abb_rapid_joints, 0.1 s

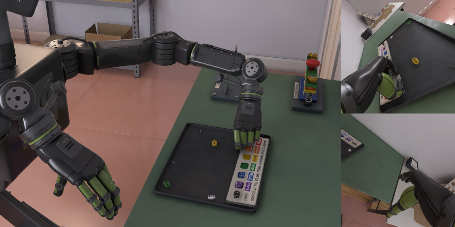R joints 114 72 -74 127 -92 95 -125, 384 -273 211, 0 0 -100, 100 0 0, 96, tips 15 -12 123, 21 106 124, 4 106 125, -13 107 122, -28 104 102. L joints 86 45 -87 56 125 -78 -79, 566 282 2, 1 -2 -100, -7 100 -3, 10, tips 18 -29 107, 17 -64 108, 7 -43 74, -10 -40 66, -22 -39 59. Torso joints 245. Base. Camera 745 -843 789, -28 81 -52, 94 33 0
T_ROB_R: MoveAbsJ [114.0,71.9,-74.5,127.3,-91.6,94.8,-125.4], vmax, fine, tool0;
T_ROB_R: g_MoveTo 96.0;
T_ROB_R: Set_thumb [14.9,-12.0,123.1];
T_ROB_R: Set_index [21.1,105.6,124.2];
T_ROB_R: Set_middle [4.0,106.3,125.3];
T_ROB_R: Set_ring [-12.5,106.7,121.6];
T_ROB_R: Set_little [-28.1,104.4,102.2];
T_ROB_L: MoveAbsJ [85.8,45.0,-87.5,56.2,125.4,-78.3,-79.5], vmax, fine, tool0;
T_ROB_L: g_MoveTo 9.6;
T_ROB_L: Set_thumb [18.1,-29.2,106.7];
T_ROB_L: Set_index [17.5,-64.4,108.3];
T_ROB_L: Set_middle [6.6,-43.4,73.8];
T_ROB_L: Set_ring [-9.7,-40.0,65.9];
T_ROB_L: Set_little [-21.6,-39.2,59.0];
Set_torso [245.2];
Set_base [0.0,0.0,0.0];

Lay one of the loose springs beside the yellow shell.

T_ROB_R: MoveAbsJ [113.7,72.2,-74.6,127.6,-91.8,94.5,-125.3], vmax, fine, tool0;
T_ROB_L: MoveAbsJ [86.7,44.9,-89.0,56.1,126.4,-77.9,-79.7], vmax, fine, tool0;
T_ROB_L: g_MoveTo 9.5;
T_ROB_L: Set_thumb [18.1,-28.9,106.7];
T_ROB_L: Set_index [17.3,-64.1,108.3];
T_ROB_L: Set_middle [6.6,-43.5,74.0];
T_ROB_L: Set_little [-21.4,-39.4,59.2];
Set_torso [248.0];
Set_base [-0.1,-0.1,0.0];
